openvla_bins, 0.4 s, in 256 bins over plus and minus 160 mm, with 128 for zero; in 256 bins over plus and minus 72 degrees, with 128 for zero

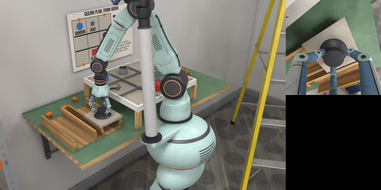R -211 75 1546, -1 88 47, -28 45 -85, 48, tips 0 -32 147, 28 17 147, -28 16 146. Base. Camera 891, 0 -88 -47

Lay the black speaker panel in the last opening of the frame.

129 100 117 128 128 128 58 128 140 120 115 120 115 142 120 115 128 128 128
